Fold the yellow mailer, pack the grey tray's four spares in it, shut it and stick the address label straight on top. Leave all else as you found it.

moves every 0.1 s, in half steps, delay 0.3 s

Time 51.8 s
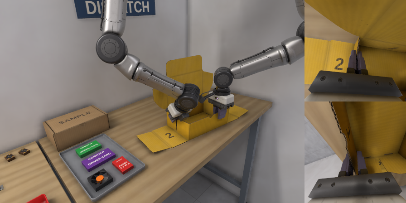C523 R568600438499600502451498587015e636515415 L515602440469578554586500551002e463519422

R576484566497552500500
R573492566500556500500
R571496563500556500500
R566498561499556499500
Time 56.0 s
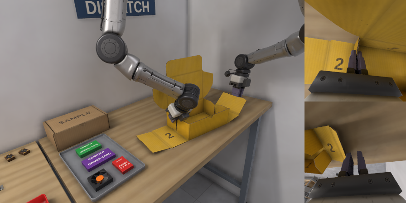C523 R603596481485598491585518550014e642512420 L515602439468578553586500551002e463519422

R482474489506500492540
R461448478509500483540
R446442468511500482540
R441452465509500483540
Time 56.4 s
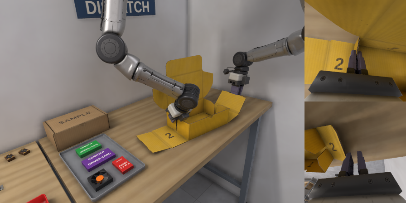C523 R602594480487599492585516550014e643512419 L515602439468578553586500551002e463519422

R437462463506500489540
R437474463502500496540 L499504501501502501500
R439488463500500500540
R442500466500500500538
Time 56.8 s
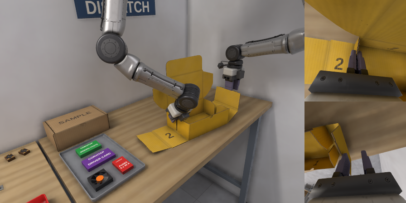C523 R592584475498600499586502551038e640512413 L515602439468578553586500552002e463519422

R446510468
R453518472
R464524478
R475528485
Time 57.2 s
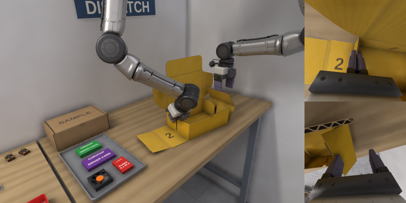C523 R580580467500600500586500551074e633515408 L515602439468579553586500551002e463519422

R481532488
R483536491
R488538492
R493538495
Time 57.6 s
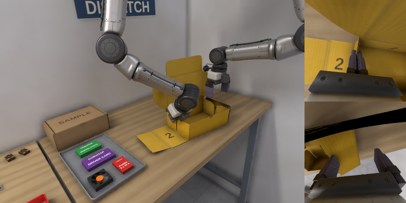C523 R572585462500600500586500551094e627516406 L515602439468579553586500551002e463519422

R499538499
R504536502
R508534503
R511534506
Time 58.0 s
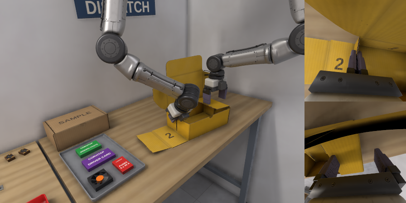C523 R569593461500600500586500551094e623518407 L515602439469579553586500551002e463519422

R515532508
R518528511
R522524512
R529522517
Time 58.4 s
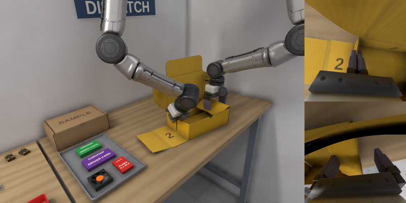C523 R570600461500600500586500551094e621519409 L515602439469579553586500551002e463519422

R532518517
R528514515
R518508511 L499504501
hold
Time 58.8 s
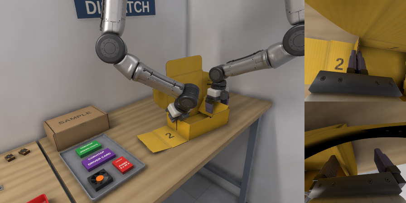C523 R574606464500600500586501551094e622519411 L515602439469579553586500551002e462519422

hold
hold
hold
hold
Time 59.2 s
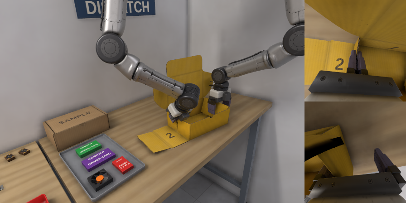C523 R576607465499600499586501551094e623519413 L515602439469579553586500550002e463519422

R501500501501502499460
R497500497501502499460
R493500495501500499460
R489500494
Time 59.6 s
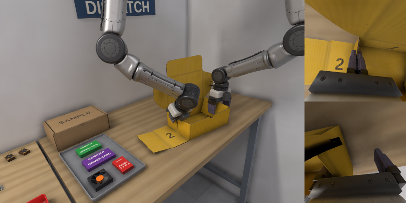C523 R577607465499600499586501551094e623519413 L515602439469579553586500550002e463519422

R489498494499500499460
R493498495499500499460
R494498497501500499460
R496500496501500499460
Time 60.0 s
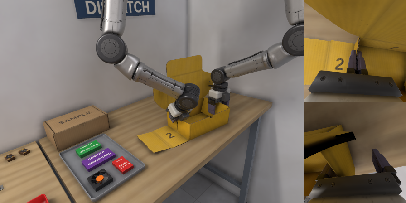C523 R575607464499600500586501551080e622519412 L515602439469579553586500550002e463519422

R496500496501500499460
R497500497501500499464
R497498497
R499498499
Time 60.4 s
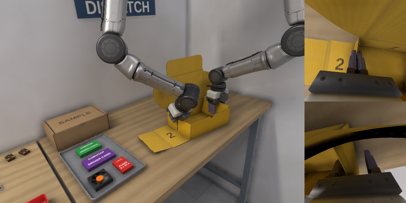C523 R572607463499600500586501551044e620519411 L516602440470579554587499550002e463519422

R500500500
R494500497
hold
hold
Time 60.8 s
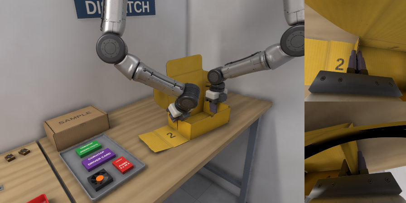C523 R571607462500600500586500551012e619519411 L516602440470579554587499550002e463519422

R497498500499502501497
hold
hold
R496500498500500500500
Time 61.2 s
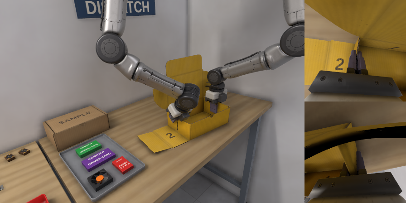C523 R571607462500600500586500551010e619520410 L516602439470579554586499550002e462519422

hold
R496498498
hold
hold
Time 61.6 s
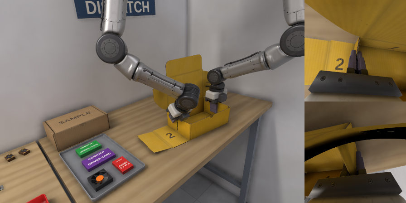C523 R571607462501600500586499551009e619520411 L516602439470579554586499551002e462519422

hold
R499508499 L497504503501500504512
R499518499
R499522499
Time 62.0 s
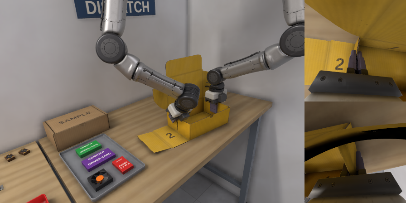C523 R571607462501600501586499551009e619520411 L515602439469579554586499551002e462519422

R497524497 L497500497503498500500
R497530497 L507476480503490497500
R497528497 L516450458502480493500
L511442450501466483500
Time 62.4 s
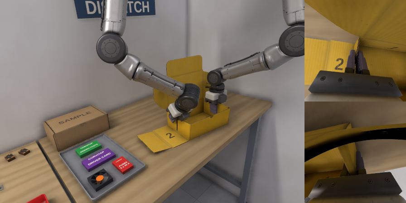C523 R571608462500600500586500551009e618520411 L516602439469579553586500551012e463519422

L495450456501452475500
R497524497 L481462461501446472500
L473468465501444472500
L473474470501444472500
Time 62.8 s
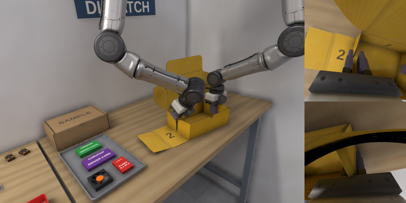C523 R571610462500600500586500551009e618520412 L518593433467580550578493562014e462517416

L476480476501446472500
R497520497 L478482476501446472500
R497516497 L478482476501446472500
L478480476501444472500e464472473
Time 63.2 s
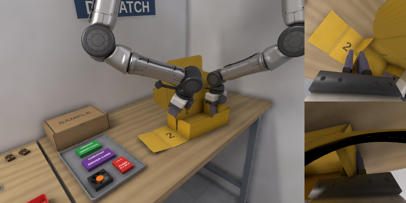C523 R571610462500600500586500551009e618520412 L514586425468587537544479588014e455512407

L477482478503444473500
L476484479503444476500
L474488478502442479500
L473494479501440480500
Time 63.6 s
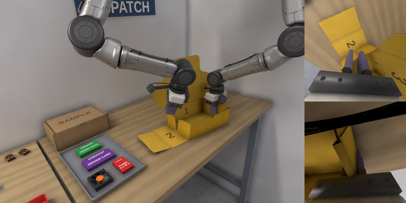C523 R571610462500600500586500551009e618520412 L511583420474593526501474596014e448506400

L473498482501442480500
L470504484502442479500
L469508487502442482500
L466514490502442485500
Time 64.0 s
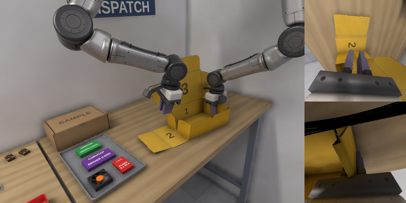C523 R571610462500600500586500551009e618520411 L506580416481597517456476587014e443499393

L464518490499440487500
L461520490499438490500e491478484
L461520490498438491500
L461520490498438491500
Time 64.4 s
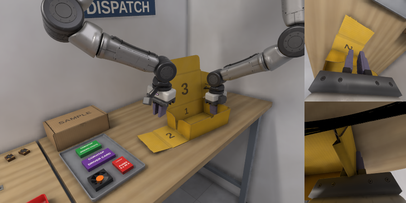C523 R571610462500600500586500551009e618520411 L500582413488599512421483559014e439492388

L461520490498440491500
L461520490498440491500
L462522491498440491500
L457532488498438491500
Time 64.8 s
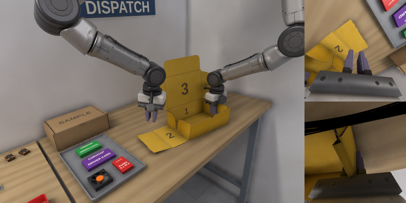C523 R571610462500600500586500551009e618520412 L492586411492599506402491518014e438488384

L453546486499440493500e507498493
L459568488497454494500e517520506
L475578493499468496500e529536514
L489552497500482497500
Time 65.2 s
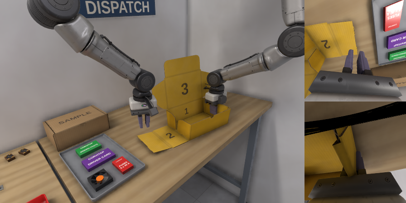C523 R571610462500600500586500551009e618520412 L484592409497600501404497473014e439484380

L494518497
hold
hold
hold
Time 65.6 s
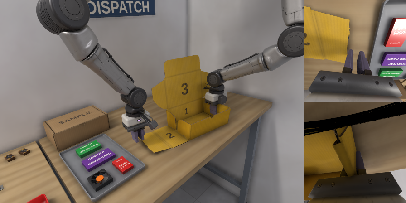C523 R571610462500600500586500551009e618520412 L478605407500600500414500449014e443489382

hold
L494500500
L493500498
hold
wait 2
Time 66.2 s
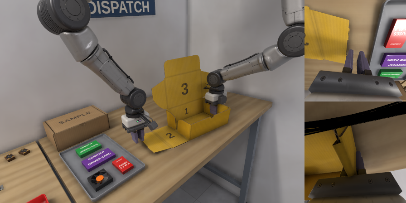C523 R571610462500600500586500551009e618520412 L478606407500600500414500449014e443489382

L499520499503500494500
L503540497505500490500
L506544500506498489500
L507534505506498489500
L510520508506500489500
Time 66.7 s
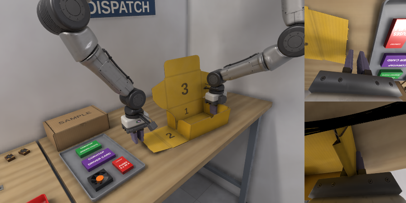C523 R571610462500600500586500551009e618520412 L478607407502600501414502449014e444490382

L514508509508500490500
L511494506506500489500
L511482506508500485500
L514468509509500483500
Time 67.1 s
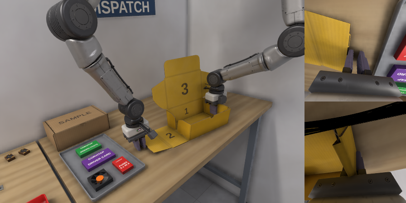C523 R571610462500600500586500551009e618520412 L480615408510599506415512449014e446495386

L518456511509500486500
L519448512505500493500
L522444512499500501500
L525438515494500511500e489474483
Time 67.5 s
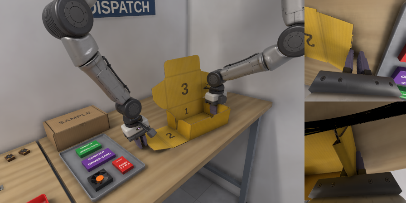C523 R571610462500600500586500551009e618520412 L482611408519598511416522450013e443492385

L529438517492500515500
L519460512494500511500
L507484505
hold
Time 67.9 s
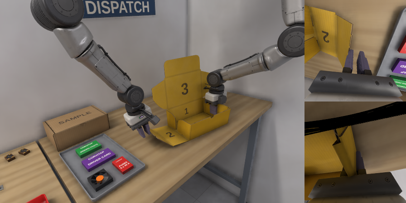C523 R571610462500600500586500551009e618520412 L486600411518598511416521450014e440486381

hold
L517474509494500508540
L536448522491500517540
L552440531489500518540
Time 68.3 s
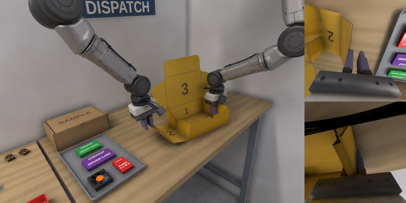C523 R571610462500600500586500551009e618520412 L489595413513599508415516449014e441485380

L558450534491500517540
L562462538494500511540
L561474537498500504540e546532506
L556488535499502501540
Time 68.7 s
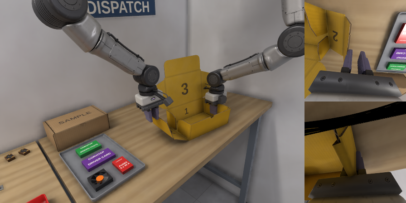C523 R571610462500600500586500551009e618520412 L495586416505600503414505448023e445485377

L554498535500502500540
L551510532500500500535
L545518529
L533524521
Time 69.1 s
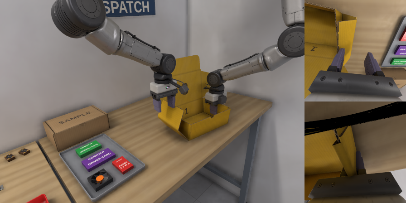C523 R571610462500600500586500551009e618520411 L508580424500600500414500449059e456491377

L523528514
L517532509
L515536511
L510538508
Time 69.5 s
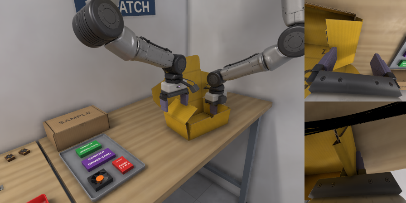C523 R571610462500600500586500551009e618520412 L518584430500600500414500449094e465498381

L504540504
L497538500
L494536497
L490534495
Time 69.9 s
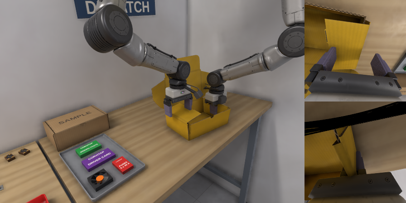C523 R571610462500600500586500552009e618520412 L522591432500600500414500449094e470502385

L486532494e495510515
L482530492
L478528488
L472528485
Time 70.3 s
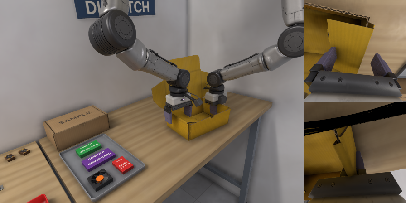C523 R571610462500600500586500552009e618520412 L521599432500600500414500449094e471505387

L466526480
L467520481
L472514485
L478510488
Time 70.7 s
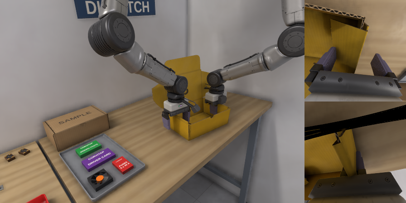C523 R571610462500600500586500551009e618520412 L518604430501600501414501449094e469506389

hold
hold
hold
hold
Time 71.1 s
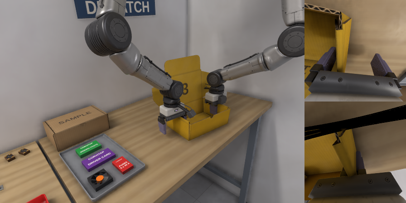C523 R571610462500600500586500551009e618520412 L514608428501600501414501449094e467505389

L490500495
hold
hold
L496500498499500501460
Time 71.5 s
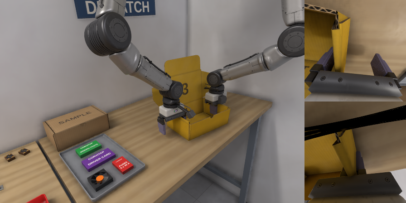C523 R571610462500600500586500551009e618520412 L514608428501600501414501449094e467505389

L501498501499500501460
L504498504499500501460
L508498506
L507500505500500500460
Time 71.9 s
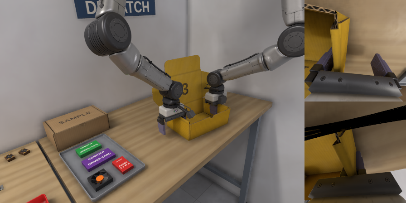C523 R571610462500600500586500551009e618520412 L514608428501600501414501449094e467505389

L504500504501500501460
L503498503500500503460
L503498503499500501460
L503498500499500501460
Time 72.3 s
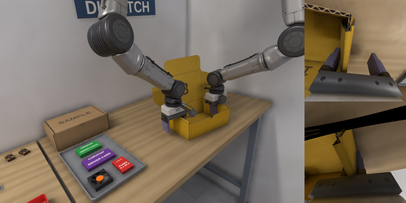C523 R571610462500600500586500551009e618520412 L517608429501600500414501449069e469506390

L503498500499500501465
L501498499
L499498499
hold
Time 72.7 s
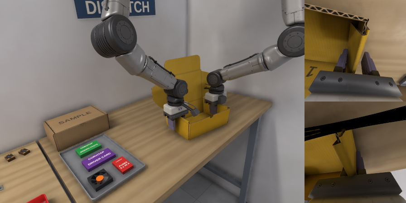C523 R570610462500600500586500551009e617520411 L519607431501600501414501449034e471507391

L499498499
hold
hold
hold
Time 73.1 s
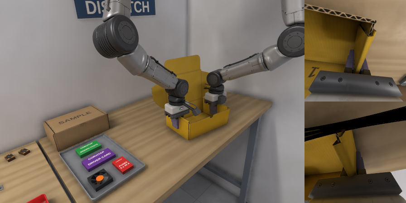C523 R570610462499600500586501551009e618520412 L520607431500600500414500449010e472507391

hold
hold
hold
R503514497 L500508500
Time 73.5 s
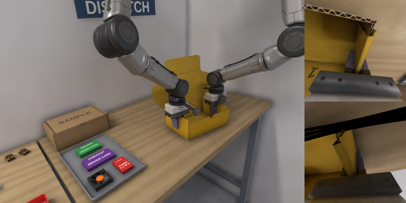C523 R570610462499600500586501551009e618520412 L520607431500600500414500449009e473507391

L500518500
R503516497 L500522500
R503518497 L500526500
R503520497 L501528501
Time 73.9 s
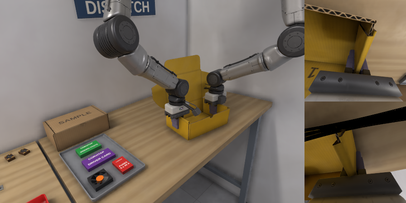C523 R570610462500600500586500551009e618520412 L520608431500600500414500449009e473508392

L501528501
R503522497
hold
hold
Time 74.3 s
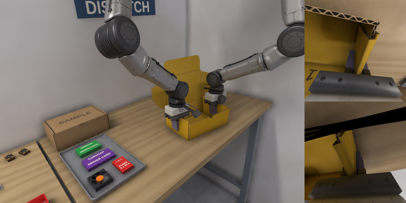C523 R570610462500600500586500551009e617520412 L520610431500600500414500449009e474508393

L501524501
R503524497
hold
R503526497 L501526501
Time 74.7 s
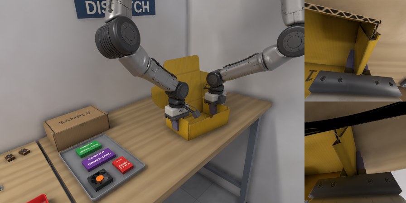C523 R570610462500600500586500551009e618520412 L520610431500600500414500449009e474508393

hold
hold
hold
R503534497 L501534501
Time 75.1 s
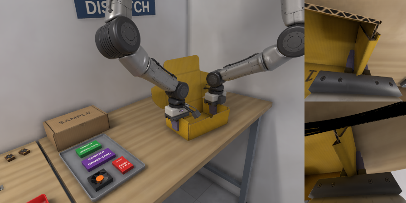C523 R570610462500600500586500551009e617520412 L520610431500600500414500449009e474508393

R503540497 L501540501e507518526
R503540497 L501540501
R501500501500500500500 L501500501500500500500
hold
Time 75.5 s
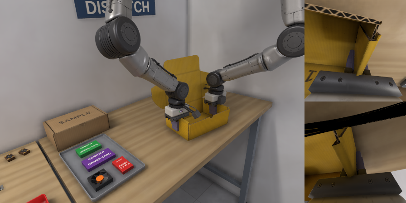C523 R570610462500600500586500552010e617520412 L520610431500600500414500449010e474509393

hold
hold
hold
R500514500 L500516500
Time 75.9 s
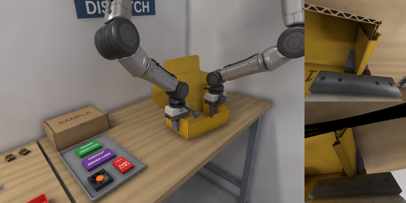C523 R570610462500600500586500552010e618521411 L520610431500600500414500448009e473509393

R500524500 L500526500
R500528500 L500528500
hold
hold
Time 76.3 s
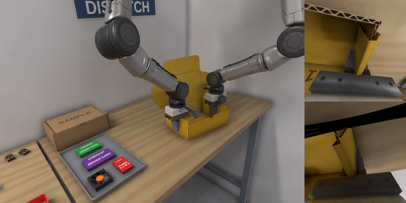C523 R570610462500600500586500552009e617520412 L520610431500600500414500448009e473509393

hold
hold
hold
hold
